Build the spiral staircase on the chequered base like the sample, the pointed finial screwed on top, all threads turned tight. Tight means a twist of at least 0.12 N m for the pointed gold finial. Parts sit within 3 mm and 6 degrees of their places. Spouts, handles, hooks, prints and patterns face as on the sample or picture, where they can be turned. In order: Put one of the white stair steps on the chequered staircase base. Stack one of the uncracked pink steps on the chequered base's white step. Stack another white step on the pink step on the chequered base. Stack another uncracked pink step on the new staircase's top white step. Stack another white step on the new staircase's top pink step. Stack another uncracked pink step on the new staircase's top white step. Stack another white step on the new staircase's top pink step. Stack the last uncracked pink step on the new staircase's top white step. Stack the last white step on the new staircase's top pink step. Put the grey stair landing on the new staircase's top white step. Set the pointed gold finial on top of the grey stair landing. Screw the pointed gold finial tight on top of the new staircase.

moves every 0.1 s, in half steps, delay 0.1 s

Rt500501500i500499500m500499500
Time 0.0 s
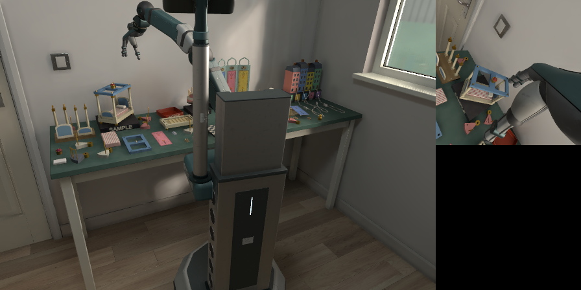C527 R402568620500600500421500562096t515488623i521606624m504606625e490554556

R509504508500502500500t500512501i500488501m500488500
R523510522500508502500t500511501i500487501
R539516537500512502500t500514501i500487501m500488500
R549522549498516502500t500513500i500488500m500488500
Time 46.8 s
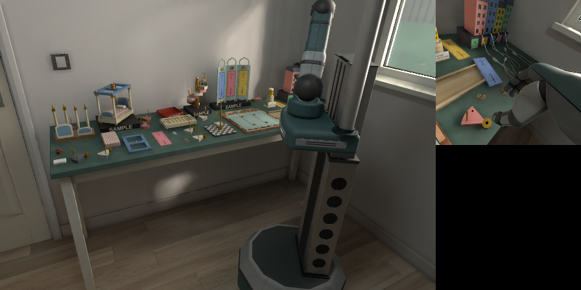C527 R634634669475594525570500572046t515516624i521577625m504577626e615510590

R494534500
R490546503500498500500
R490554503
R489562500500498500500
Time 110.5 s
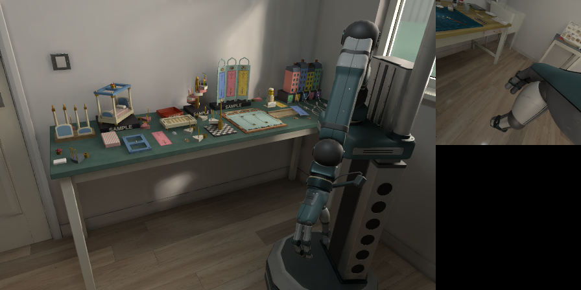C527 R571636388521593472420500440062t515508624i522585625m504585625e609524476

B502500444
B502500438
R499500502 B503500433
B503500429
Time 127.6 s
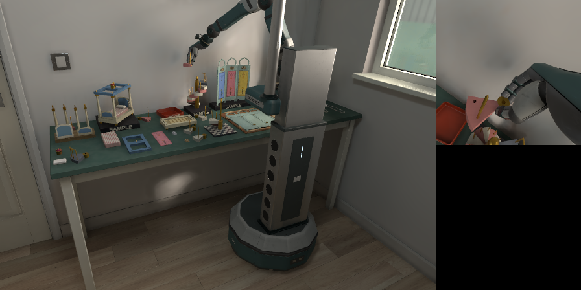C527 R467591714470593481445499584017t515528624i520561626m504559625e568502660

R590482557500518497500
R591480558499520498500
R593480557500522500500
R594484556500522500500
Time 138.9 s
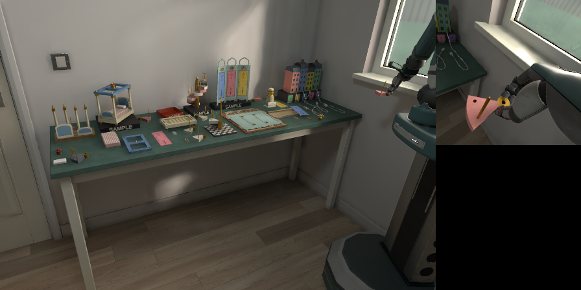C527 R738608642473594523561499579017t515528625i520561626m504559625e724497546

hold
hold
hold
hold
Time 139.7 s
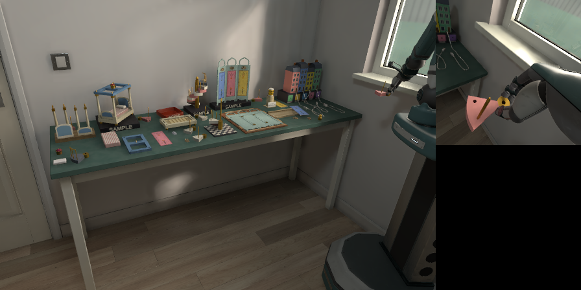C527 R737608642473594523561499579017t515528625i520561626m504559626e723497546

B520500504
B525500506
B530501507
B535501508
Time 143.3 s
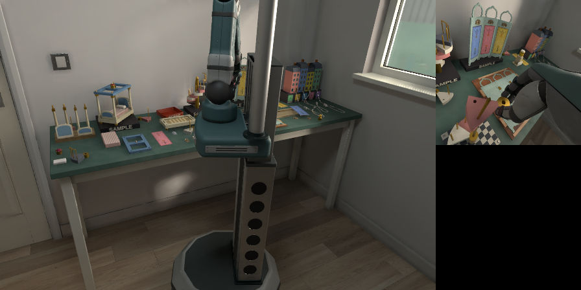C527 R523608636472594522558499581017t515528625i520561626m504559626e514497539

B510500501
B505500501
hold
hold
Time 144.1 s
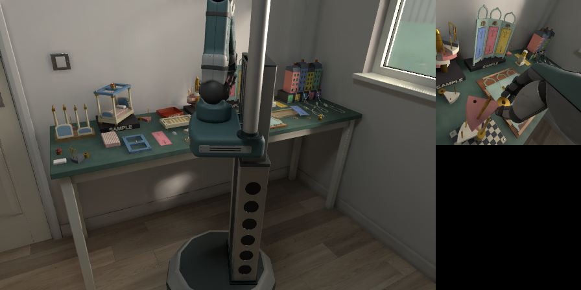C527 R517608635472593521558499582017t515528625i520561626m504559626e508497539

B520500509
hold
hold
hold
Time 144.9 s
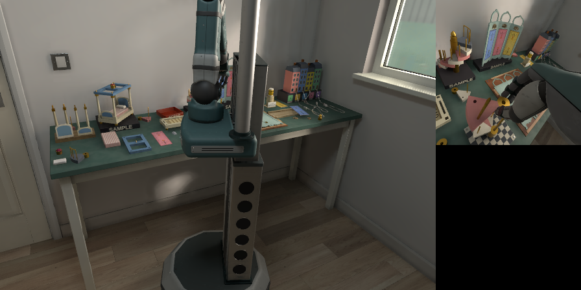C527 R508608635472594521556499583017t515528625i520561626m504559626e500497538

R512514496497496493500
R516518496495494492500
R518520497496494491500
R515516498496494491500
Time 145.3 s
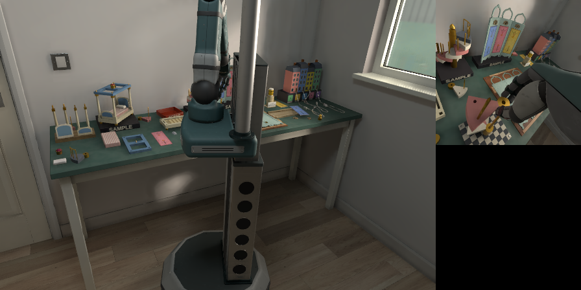C527 R511611634475595518553498585017t515528625i520561626m504559626e501497540

R511512497497496493500
R508506498498498496500
hold
hold
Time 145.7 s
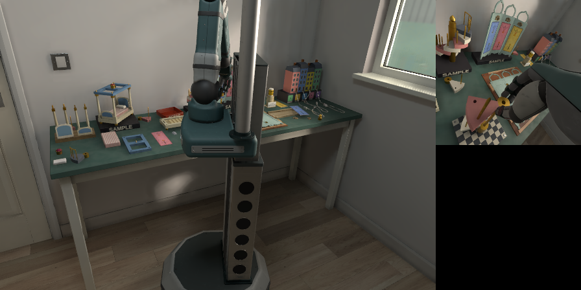C527 R514613634479597515551498586017t515528625i520561626m504559626e502497543

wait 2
R498506499
R498512499
R499514502
R500516500
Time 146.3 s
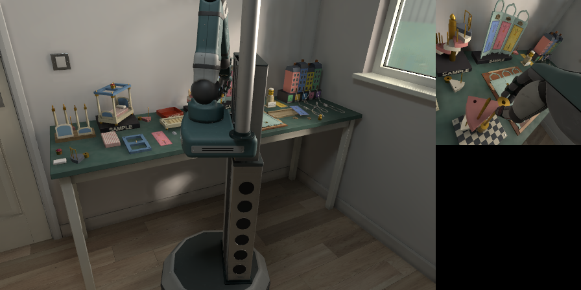C527 R514615634479597515550498586017t515528625i520561626m504559626e502498544

R500516500m500498499
R500514500
R498518499
R500520500
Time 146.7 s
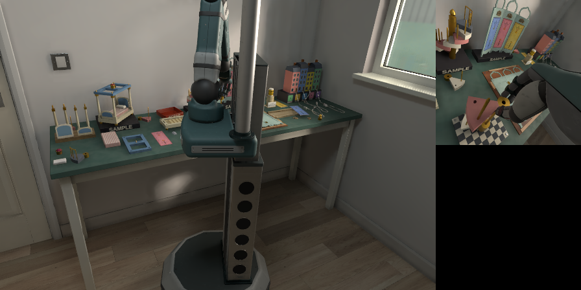C527 R514619634479597515550498586017t514528625i520561626m504559625e502499547

R500526500t503517495i500484494m500498500
R500530500t503516495
R500532500
R498532499m500499499
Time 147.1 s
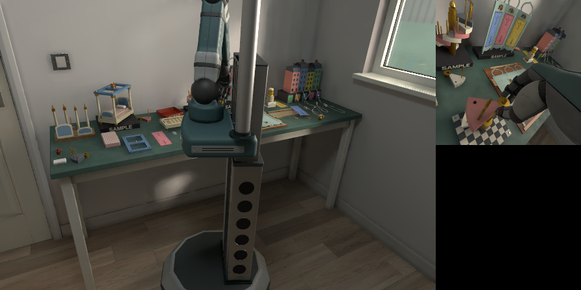C527 R514625634479597515551498586018t514527625i521561626m504559626e504500553

R498528499
R498524499t504518495m500498499
R498520499t504520494i499482493
R500514500t504518495i500484494
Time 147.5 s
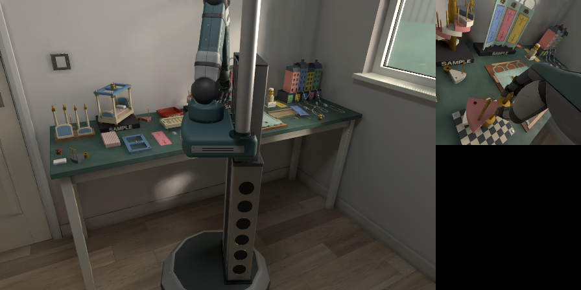C527 R514631634479596515550498586018t514528624i521561626m503559625e505503559

R500506500t505520494i500482493
Rt504518495i499483494
Ri498484494
R498500499t505520494i498483493
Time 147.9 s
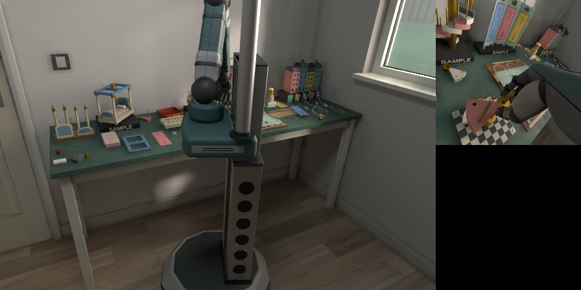C527 R514632634479597515551498586017t514528624i522561626m503559625e505504561

Rt505517496i499484494m500499500
R500500500501502503500t505518495
R500500500501504503500t505520494i498482493m501497499
R500500500501504503500t506522493i498481492m501496498
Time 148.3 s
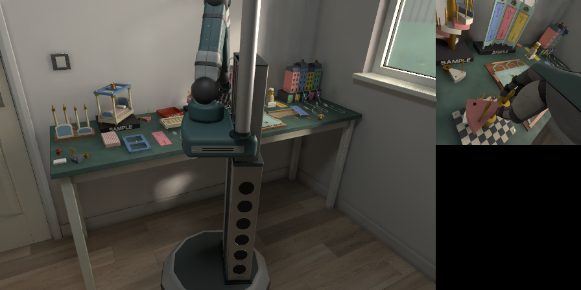C527 R514632634478596516552498586017t514528624i522561626m503560626e505504561

R500500500501504503500t506523493i497480492
R500500500501504503500
R500500500501504503500
hold
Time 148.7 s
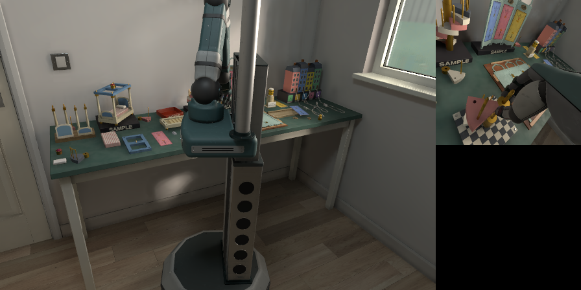C527 R514632634476596517554499584017t515527625i520561626m504559625e506504561

hold
hold
R498500499499496497500
R497500501
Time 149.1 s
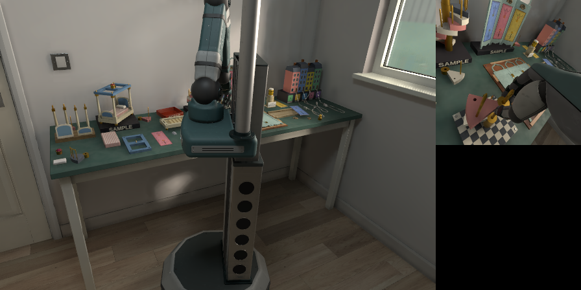C527 R514632634476596517554499584017t516527625i519561626m504559625e506504561

R497500501499496497500
R497500501499496497500t502523492i501479491m500497499
hold
R500500500
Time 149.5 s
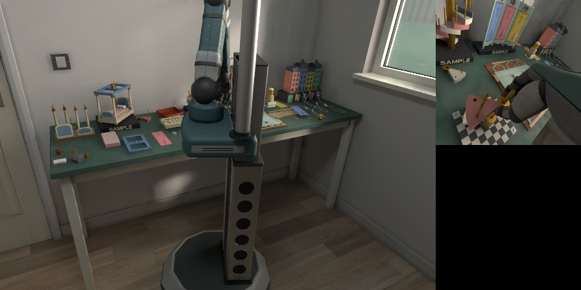C527 R514632634478596516552498586017t515528624i520561626m504559625e505504561

hold
Rt505519494i498483493m500498499
Rt505516496i498485494m500499500
R500502500500498500500
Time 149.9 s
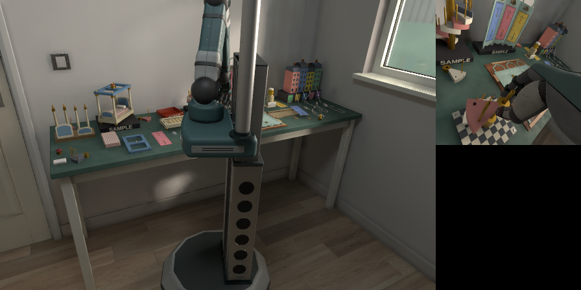C527 R514632634478596516552498586017t514527624i521560626m504559625e506504561

R498504499t504517496
R498508499
R500510500500500500500t504518495i499484494
R500508500t504520494i499482493m500498499
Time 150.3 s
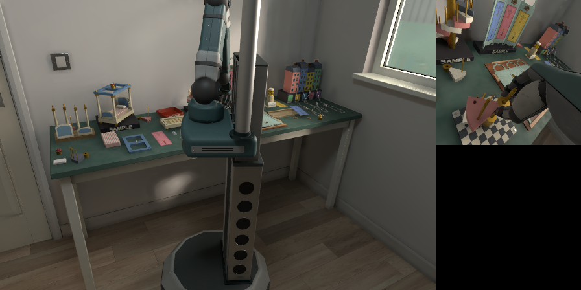C527 R514633634478596516551498586018t515527625i521561626m504559626e506504562

R500508500t504518495i499483494
R498508499t504517496i499484494m500499500
hold
R500502500
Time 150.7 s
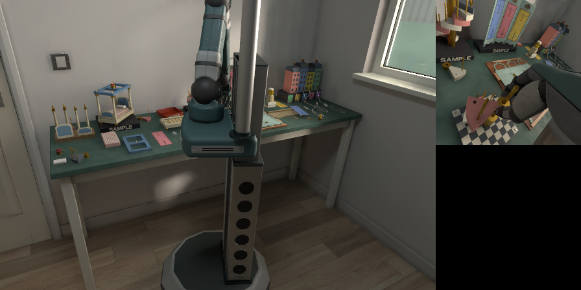C527 R514635634478596516551498586018t515527625i521561626m503559626e506505564

Rt504519494i499482493m501498499
Rt503517495i499484494m501499500
hold
R500508500
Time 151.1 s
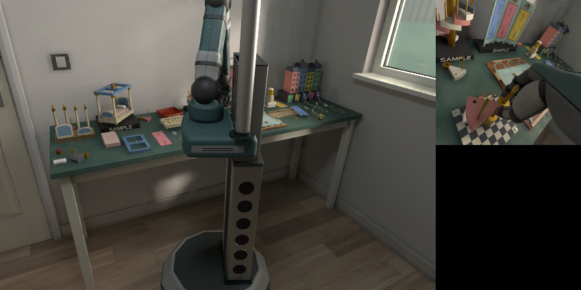C527 R514635634478596516551498586018t515527625i521561626m504559626e506505565

R500518500
R500528500499502502500
R500532500501504503500
R500534500
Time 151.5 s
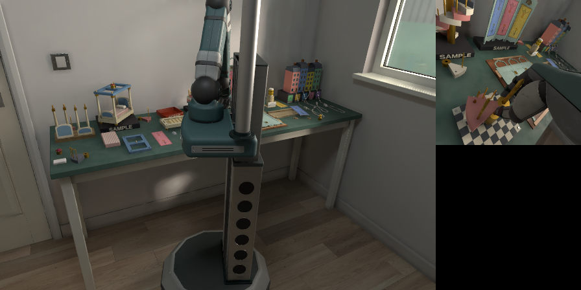C527 R514640634478596516552498585018t515527625i521561626m504559626e507508568

R500534500501502503500
R500530500
R500524500502502501500
R500518500m500498499
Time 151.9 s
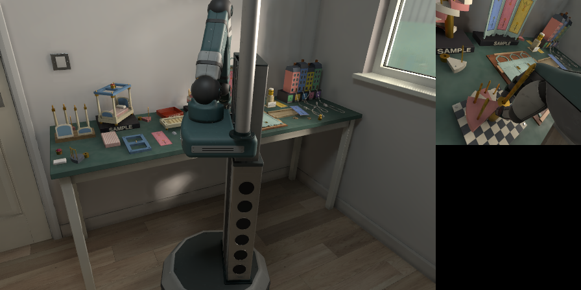C527 R514647634477596516553499584018t515527625i521561626m504559626e509512575

R500512500
R500506500
hold
Rt504519494i500482493
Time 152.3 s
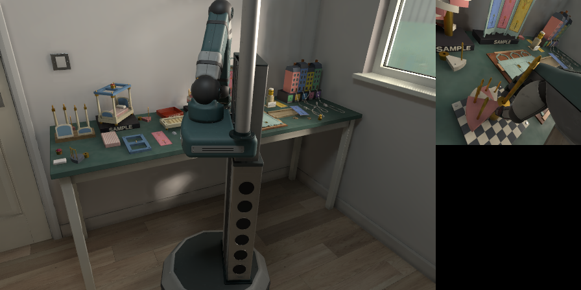C527 R514649634477596517554498584018t515527625i521561626m504559626e509515578

Rt504517496i500484494
Rt503513497i499488496m500499500
Rt501504499i499496499
Rt500499500i499501500m500501500
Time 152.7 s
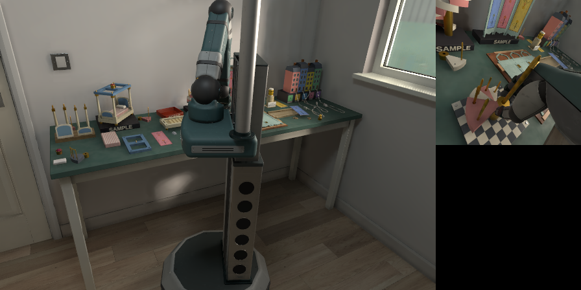C527 R514649634477596517554498584018t515527625i522561626m504559626e509515578

Rt500497500i499503500m500503500
Rt500495500i499505500m500506500
Rt501484499i499519499m500518499
Rt501483499i500519499
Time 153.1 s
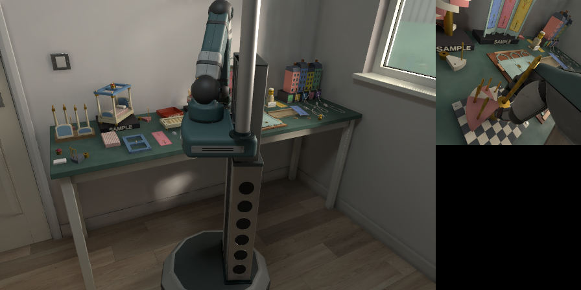C527 R514649634477596517554498584026t515523625i521565626m504564626e509515578

Rt500491499i500514499m500515499
Rt500498500
Rm500504500
hold
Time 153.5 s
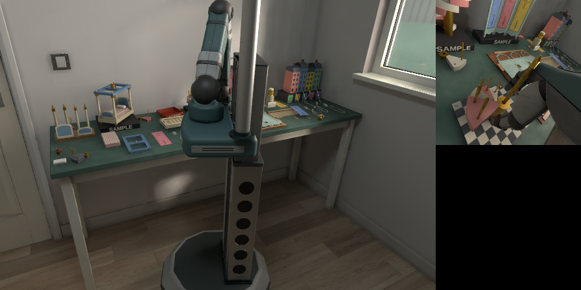C527 R514649634477596517554498584055t515511624i521582625m504581625e509515578

Rt500501500i500499500
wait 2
R500482500
R500462500
R499444497
R498432499t500505500i500496500m500496500
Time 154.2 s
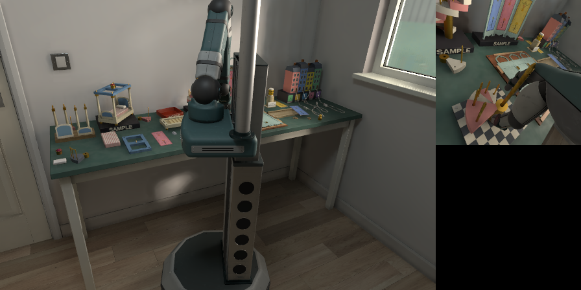C527 R514645634477596517554498584054t515512624i521581625m504581625e508512574

R490422501499498502500t500506500m500498500
R476420502499494502500t500504500m500496500
R447436503499488502500t500507500i500495500
R420458505501482503500t500499500i501500500m500500501
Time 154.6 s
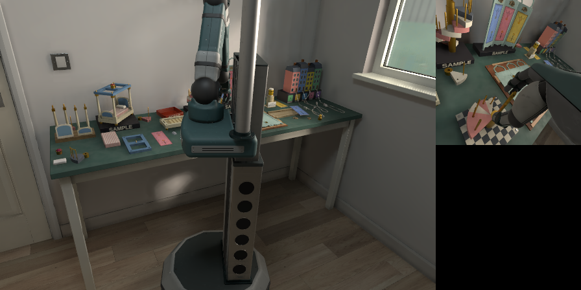C527 R511629634476596517552498585047t515516624i521578625m504579625e504502558

R406470504501480503500t500508499i500495500m500498500
R402474499501478503500t500498500i500502500m500499500
R399474493501478503500t500498500m500499500
R400474488500478504500
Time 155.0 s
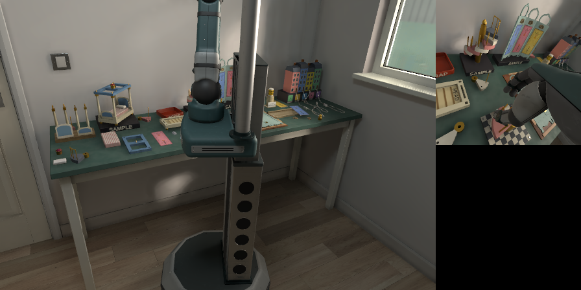C527 R493621634472595513539499592040t515521624i521574625m504577625e498499550

R400476484500478504500
R400476480501478505500
R405476475501480505500
R413478473500480504500
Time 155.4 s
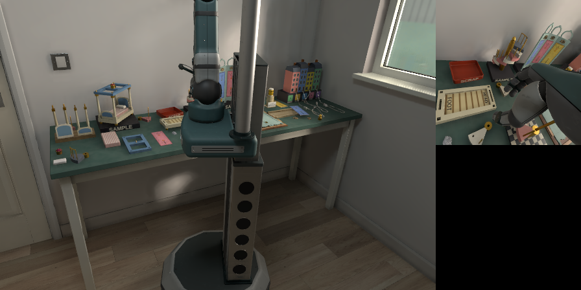C527 R472615631468594508524499597045t515517624i521577625m504577625e495498543

R426480476499482502500
R436484478499486502500
R450488482501490503500
R464492486501492503500
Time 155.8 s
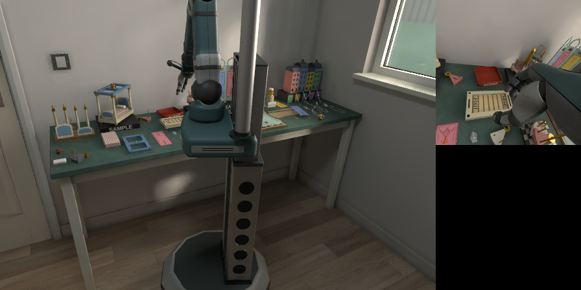C527 R457611625466594504511500599045t515517624i521577625m504577625e494497539

R480496490
hold
hold
hold
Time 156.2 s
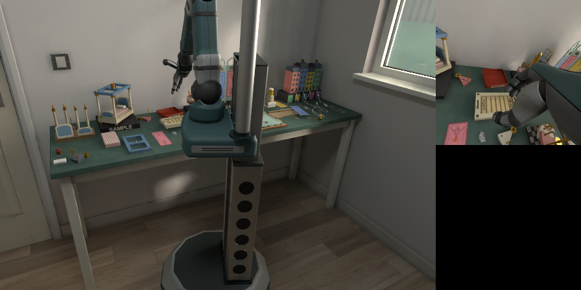C527 R452609623465593503507500600045t515517624i521577625m504577625e493497537

B499500499
B491500494
B476500486
B461501476
B451502468
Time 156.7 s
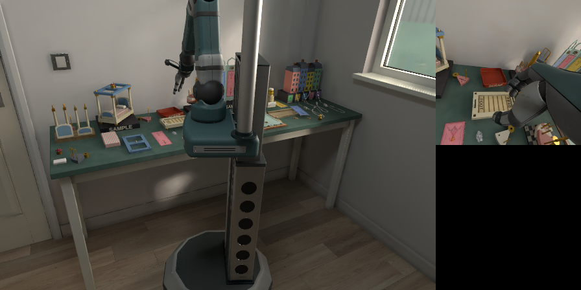C527 R457610624465594503508500600045t515517624i521577625m504577625e498497538

R502498501 B448502468
B451502472
B460501477
B474501485
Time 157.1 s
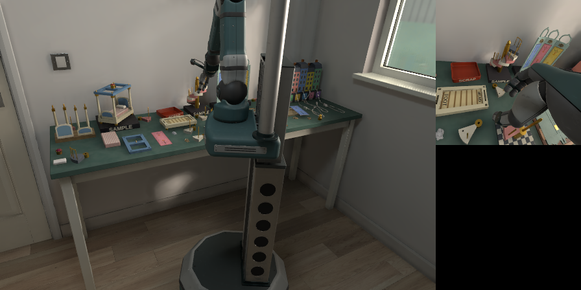C527 R489609630465593507518500598045t515517624i521577625m504577625e521497540

B489501495
R494502499 B494500510
B488500529
B478500545
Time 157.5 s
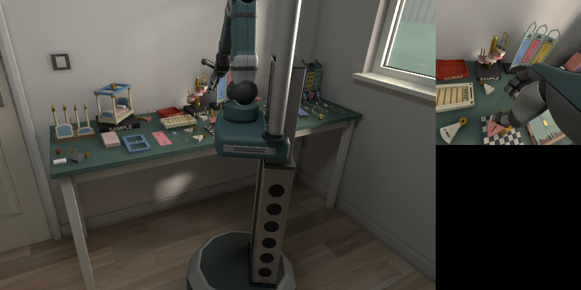C527 R498610630465593507520500598045t515517624i521577625m504577625e529497540

R507498499 B470499556
B465498565
R498500499 B464498567
B466498563
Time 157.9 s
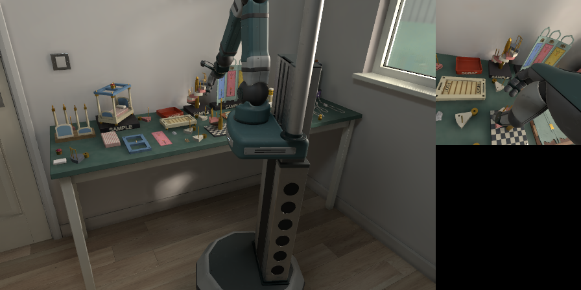C527 R494609621464593501503500600045t515517624i521577625m504577625e539497537

B469499557
B475499546
B483500532
R497500500 B493500515
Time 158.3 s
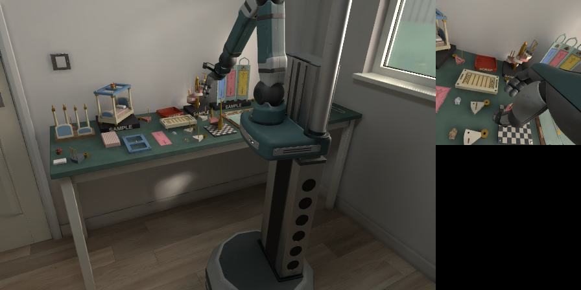C527 R493609611464593495486500599045t515517624i521577625m504577625e551497536

R499500501
hold
hold
hold
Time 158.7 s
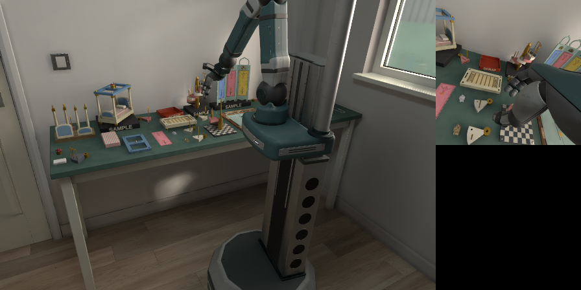C527 R492609610465593494483500599045t515517624i521577625m504577625e553497536

hold
hold
R500516500
R500534500
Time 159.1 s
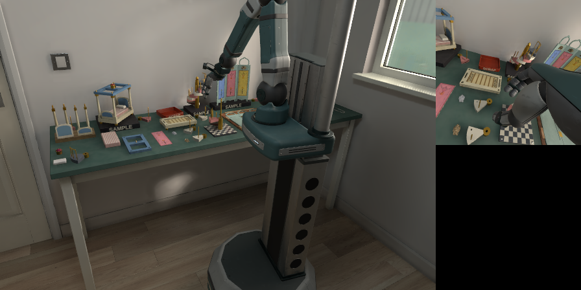C527 R492609610465593494483500599045t515517624i521577625m504577625e553497536

R500550500
R503560500
R503566500
R503570500
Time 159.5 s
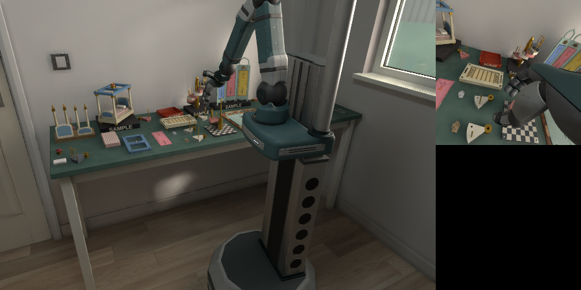C527 R492619610465593494484500599045t515517624i521577625m504577625e547499544

R500564500
R500554500
R501540499
R503528500
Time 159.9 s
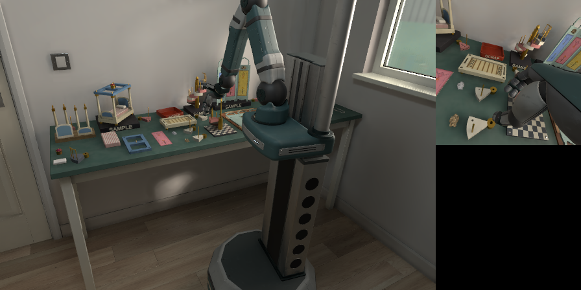C527 R493633610465594494484500599045t515517624i521577625m504577625e539504557

R501514501
R500504500
R500500500
hold
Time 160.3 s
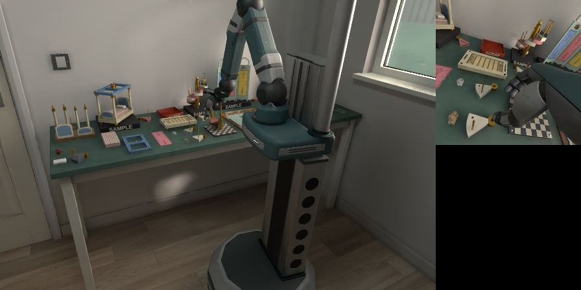C527 R493637610465593494484500599045t515517624i521577625m504577625e536507560

R500502500
R500514500
R500528500
R497542500
